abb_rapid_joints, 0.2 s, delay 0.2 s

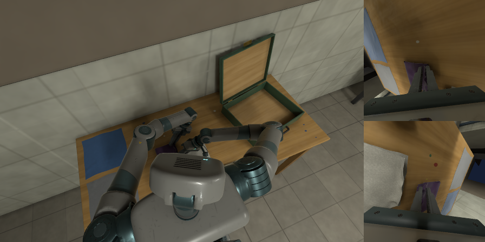R joints 39 51 -78 118 67 -39 56, 429 -81 28, 7 69 -72, -5 72 69, 13. L joints 70 -20 -111 47 83 -101 -106, 530 -85 28, -13 55 -83, -1 -84 -55, 13. Torso joints 807. Base. Camera -27 19 1168, 51 -17 -84, -37 -93 -4
T_ROB_R: MoveAbsJ [38.6,50.8,-77.9,118.2,66.9,-38.5,55.9], vmax, fine, tool0;
T_ROB_R: g_MoveTo 13.3;
T_ROB_L: MoveAbsJ [70.1,-20.5,-111.5,47.1,82.5,-100.9,-106.1], vmax, fine, tool0;
T_ROB_L: g_MoveTo 12.7;
Set_torso [806.8];
Set_base [0.0,0.0,0.0];

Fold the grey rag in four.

T_ROB_R: MoveAbsJ [40.5,49.1,-77.8,121.4,58.2,-49.3,65.9], vmax, fine, tool0;
T_ROB_R: g_MoveTo 16.3;
T_ROB_L: MoveAbsJ [71.8,-16.8,-109.8,53.9,83.9,-96.0,-103.4], vmax, fine, tool0;
T_ROB_L: g_MoveTo 15.7;
Set_base [0.1,0.1,0.0];
